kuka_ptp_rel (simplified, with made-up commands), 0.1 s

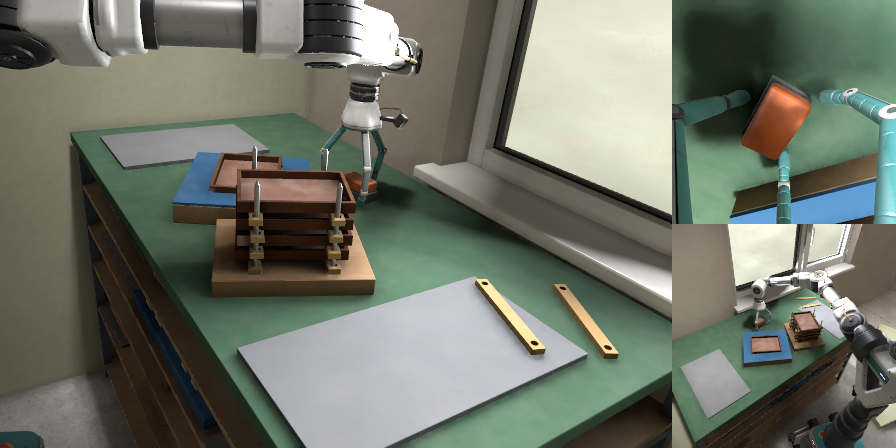R joints 57 95 -69 67 -81 75 28, 370 -728 815, 0 0 -100, -56 83 0, 91, tips 0 -52 200, 45 26 199, -45 26 199. Torso joints 296. Base. Camera -738 -484 1290, 88 -17 -44, -15 -99 8

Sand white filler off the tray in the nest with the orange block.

GRIP(91.4)
